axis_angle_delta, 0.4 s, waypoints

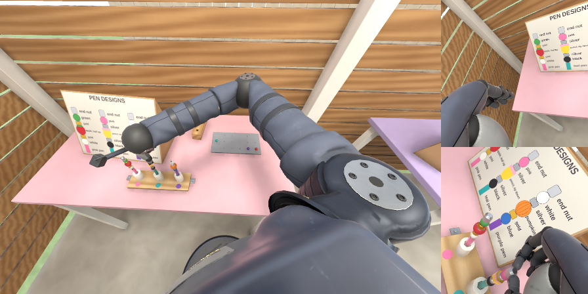R 516 8 161, -1 1 -100, 100 5 -1, 1, tips 17 34 106, 19 56 108, 7 45 63, -10 43 56, -22 42 50. L 444 353 442, 0 0 -100, -100 0 0, 96, tips 15 12 123, 21 -106 124, 4 -106 125, -13 -107 122, -28 -104 102. Base. Head -34 52. Camera 112 -42 621, 51 -35 -79, -56 -83 0

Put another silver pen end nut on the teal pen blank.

right position: -0.4 0.0 -0.1; rotation: -0.02 0.00 -1.00 36.9; gripper: 0.0; thumb: 0.2 0.9 -0.4; index: 0.2 -1.0 -0.5; middle: 0.0 0.0 0.0; ring: 0.0 -0.1 0.0; little: 0.0 0.0 0.0
left position: 0.1 0.0 0.0
base: 0.0 0.0 0.0
